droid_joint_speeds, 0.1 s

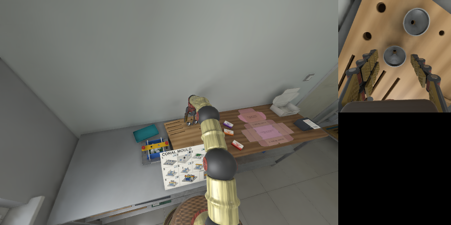R joints 7 56 18 48 0 58 37, 816 -99 951, 0 0 -100, -70 -71 0, 64. Torso joints 338. Base. Camera 65 182 1834, 71 -7 -70, -10 -99 0

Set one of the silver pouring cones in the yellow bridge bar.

[0.00, 0.00, 0.00, 0.00, 0.00, 0.00, 0.00, 0.52, 0.000, 0.000, 0.000, 0.00]
